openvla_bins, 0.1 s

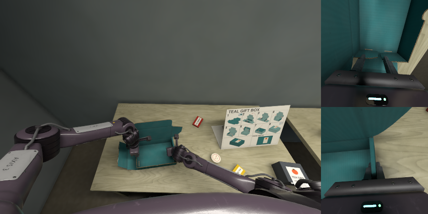R 86 285 846, -6 20 98, 99 -10 8, 10. L -149 277 785, -1 62 79, 13 78 -61, 54. Base. Camera 862, 0 -64 -77

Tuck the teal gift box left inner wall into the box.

128 130 130 127 127 127 21 128 128 128 128 128 128 130 128 128 128
